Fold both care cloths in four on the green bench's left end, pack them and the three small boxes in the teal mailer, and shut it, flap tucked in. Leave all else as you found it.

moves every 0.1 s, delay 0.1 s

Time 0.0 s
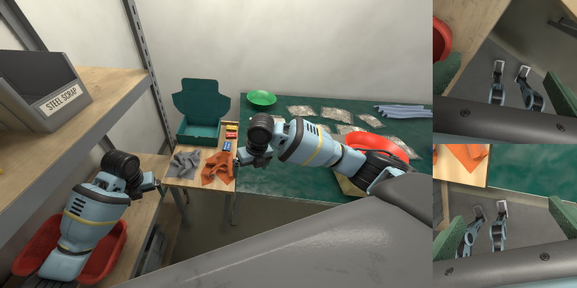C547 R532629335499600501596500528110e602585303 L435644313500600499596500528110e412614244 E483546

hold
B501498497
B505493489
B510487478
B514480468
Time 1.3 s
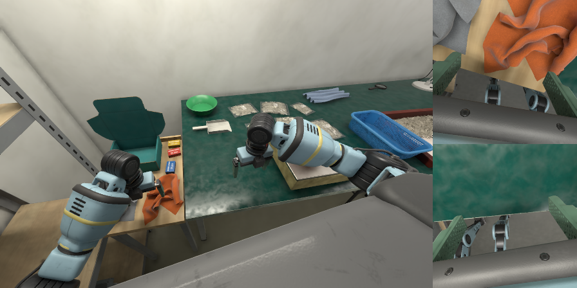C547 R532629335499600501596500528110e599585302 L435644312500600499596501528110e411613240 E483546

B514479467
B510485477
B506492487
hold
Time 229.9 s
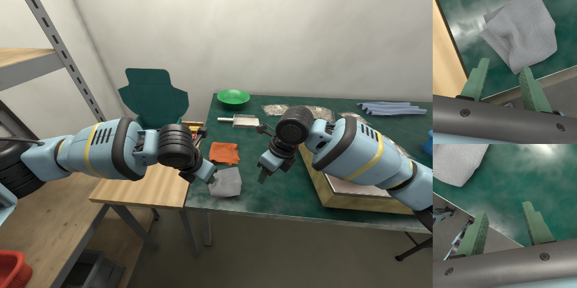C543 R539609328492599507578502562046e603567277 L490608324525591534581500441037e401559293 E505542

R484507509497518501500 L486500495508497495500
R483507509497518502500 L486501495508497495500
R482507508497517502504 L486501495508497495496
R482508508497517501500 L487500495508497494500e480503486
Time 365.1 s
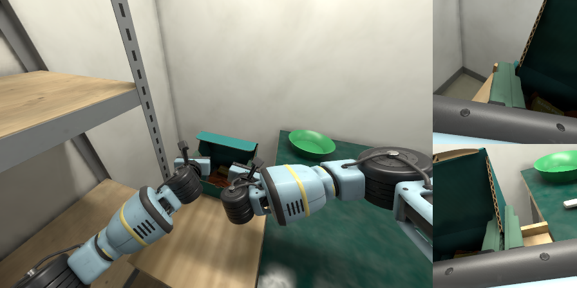C537 R534595354540514591591503459003e585560301 L482601367504529596600500496000e423601266 E492536

R500505498503500499500 L499505498
R501504498503500499500 L499504498
R501504499502501499500 L500503499e498498500
hold
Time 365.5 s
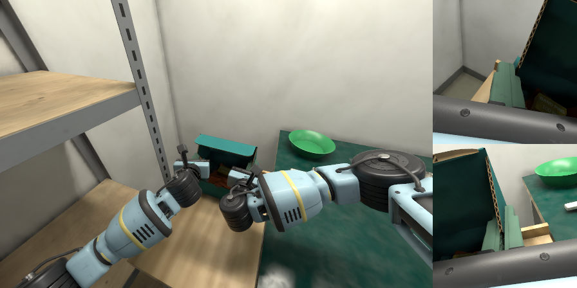C537 R534597353540508591592503460003e583562301 L482602366504529596600500496000e422601266 E492536

hold
hold
hold
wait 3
L500500497
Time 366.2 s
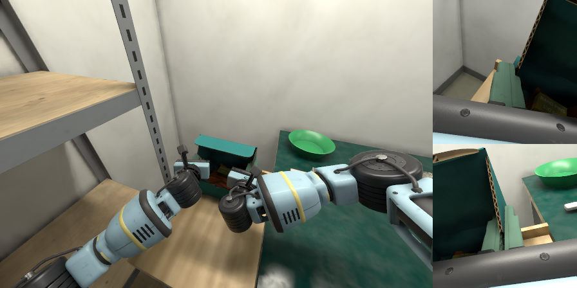C537 R534597353540508591591503460003e583562301 L482603366504529596600500496000e422601266 E492536

L500500494
L498499490
L498497487
L498495484
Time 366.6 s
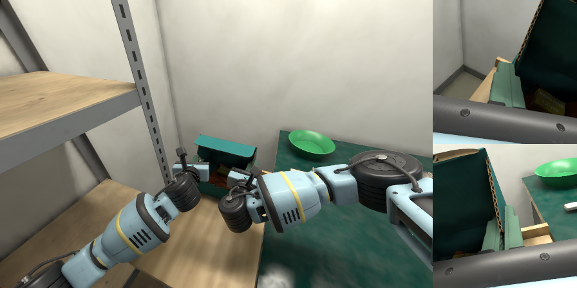C537 R534597353540508591592503460003e583562301 L481602362504529596600500496000e420603264 E492536

L498493481
L498491478498500500500
L498489477497501500500e489498497
R500502501 L499485476496502501500
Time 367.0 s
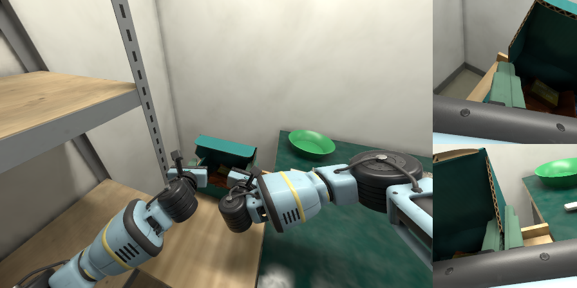C537 R534597353540508591592503460003e583562301 L480598352505531595600500495000e416604261 E492536

R498502502 L499482476494502501500
R496502502 L501480480494502500500
R493502504 L503478486494502500500
R491502505 L504475493494502500500
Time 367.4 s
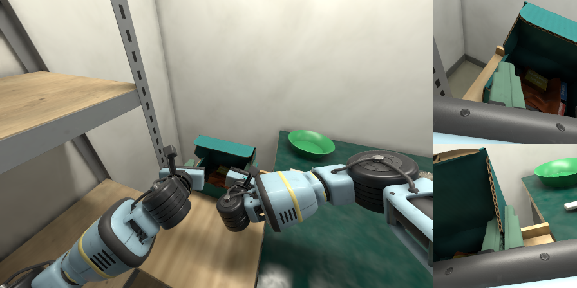C537 R532597354541508591591503459003e581563302 L480589343508540592600500492000e414601263 E492536

R490502505 L506471498494501500500e508481520
R490502505 L507470502494501501500
R491502504 L507470504494501501500
R491502505 L506476506493501500500
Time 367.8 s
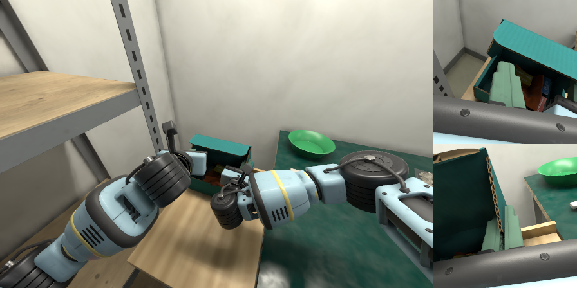C537 R529597355541508591591503459003e577563302 L483575343509548587599500490000e419592272 E492536

R490502505 L505484508493501500500
R490502505 L505491514493501501500
R491502504e492499501 L507494522492500501500
R493502503e493497501 L509497527492500501500
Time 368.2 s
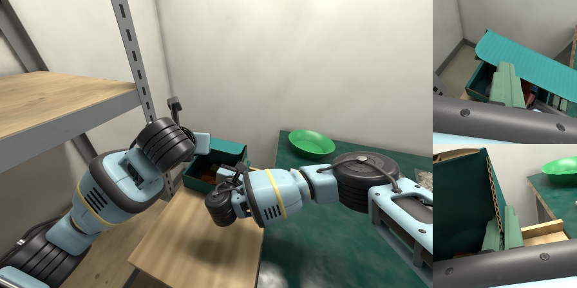C537 R525597356541508591591503459003e574564302 L486570349509558581599500489000e425584278 E492536

R495501503 L509498530492501501500
R497501502 L508499531492501501500
R498501502 L507500530493501501500
L506504529493500501500
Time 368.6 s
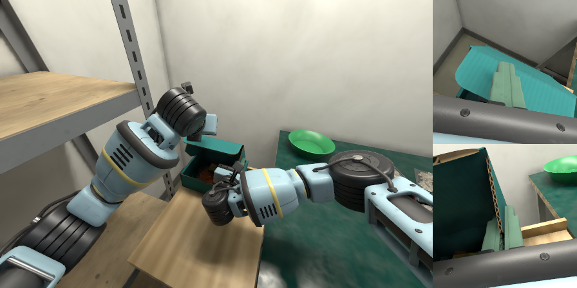C537 R524597357541508591591503459003e573564303 L489570361509566574599500488000e432577282 E492536

L504509528493500500500
L502512523495500500500
L500513517496500501500
L500514511
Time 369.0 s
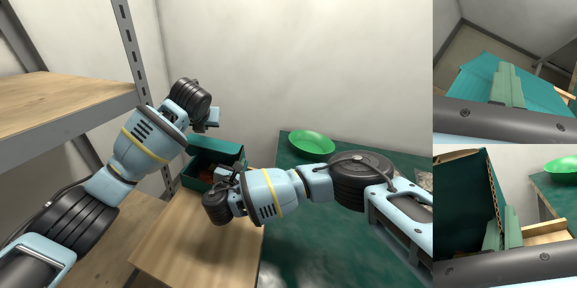C537 R524597357541508591591503459003e573564303 L491574371509573568599500488000e439570285 E492536

L499513507499500500500
L499511504
L499508502
L499506501
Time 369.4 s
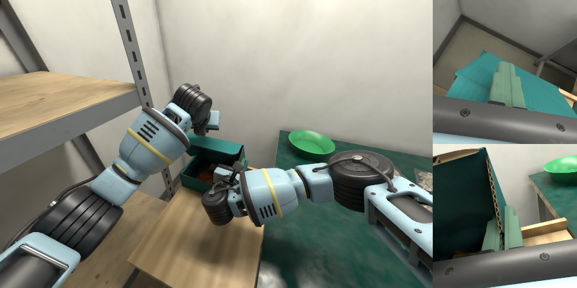C537 R524597357541508591591503459003e573564303 L491579374508574566599500487000e441570285 E492536

hold
hold
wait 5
L498502498
L497504496
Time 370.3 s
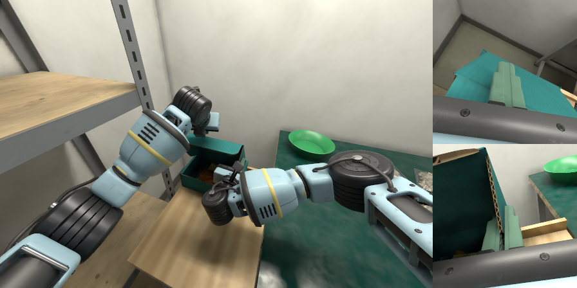C537 R524597357541508591591503459003e573564303 L491580374508574566599500487000e441571285 E492536

L497504495
R499501501500500500527 L498503496
hold
hold
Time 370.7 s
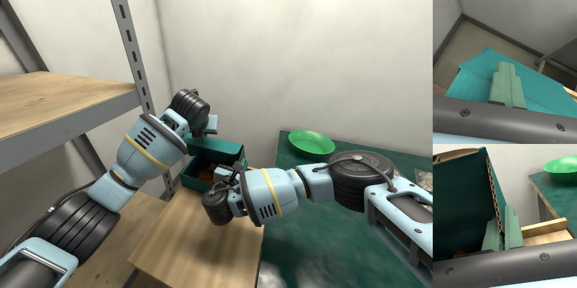C537 R524597357541508591591503459010e573564303 L489581372508574566599500487000e439573284 E492536

hold
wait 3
L500502499
hold
L499502498
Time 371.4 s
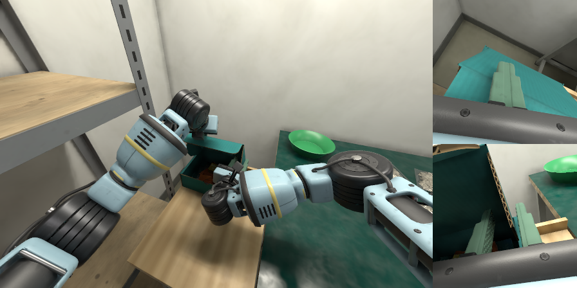C537 R523597357541508591591503459030e572564302 L489581372508574566599500487000e439573284 E492536

L499502498
L500502499
hold
hold
R499500497500498500500
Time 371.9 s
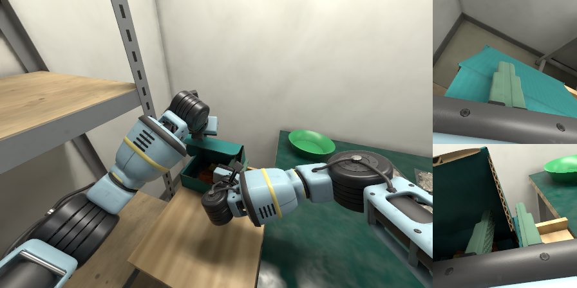C537 R523597357541508591591503459030e572564302 L489582371508574566599500487000e439574283 E492536

R498499492500496500500 L500501499
R496499487500494500500 L500502499
R494499483500493500500
R493498480500491500500 L500501499
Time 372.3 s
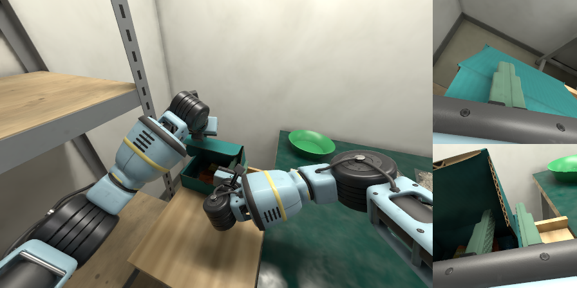C537 R522597354536508593593503464030e574563302 L489582371508574566599500487000e438574283 E492536

R492498478500489500497e508494500 L499502499500501500500
R492498478499489500500e508494500 L499502498
R492498479498489500493e508494500 L499502497e494501500
R492497480497488499500e510491500 L499502497
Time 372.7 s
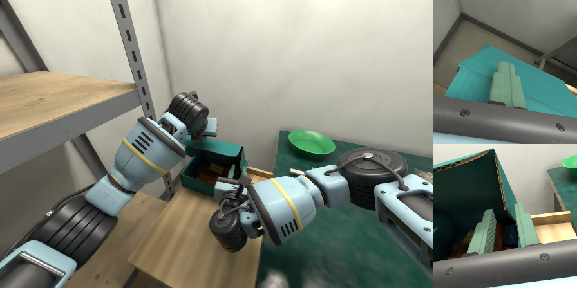C537 R519596344521509597598503479027e578562302 L489582370509574566599500486000e438575283 E492536

R492497481496487499494 L499502497500501500500
R492497481495487499500 L499503497
R492497481495487499495 L499503497
R492495482495487499500 L499503498
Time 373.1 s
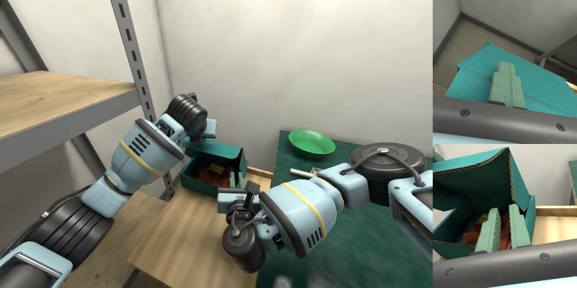C537 R515595335501515599600501498014e583558302 L489583369509574566599500486000e436575283 E492536

R490492483495488499497e510486499 L499503498500501500500
R488490485496489499500e506484500 L499504497
R487489488497490499500 L498503497
R489491492498492500500 L499503498
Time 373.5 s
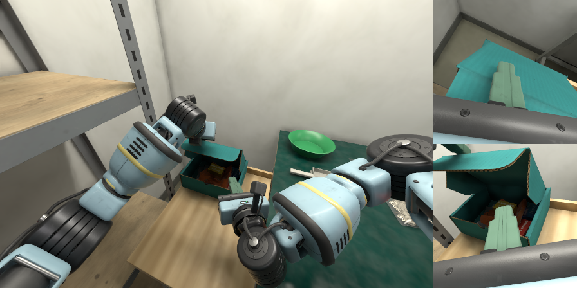C537 R511591327483522596599500517000e587552301 L488584368510574566599500485000e434577282 E492536

R492494495499495500500 L499503498500501500500
R496497498
R498499500500499500500
R500499500
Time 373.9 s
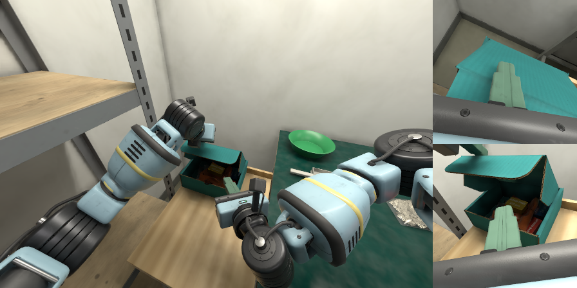C537 R507588325475524594597500525000e588550301 L488585367511574566599500484000e434578282 E492536

hold
R500500500
L501501499
L501502497
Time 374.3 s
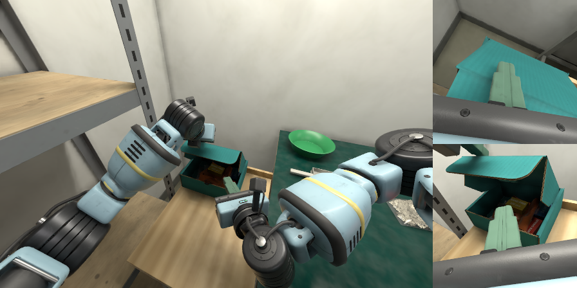C537 R507588325475524594597500526000e588550301 L488585367511574566599500484000e434578282 E492536

L501504496
L499505496500501500500
L499505495499502500500
L498505495
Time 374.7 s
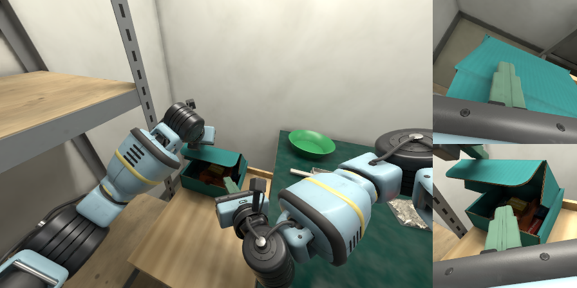C537 R507588325475524594597500526000e588550301 L488587365512574566598500482000e432580281 E492536

L498505496500501500500
L498506496500502500500
L498506495
R499500501 L498506496500501500500
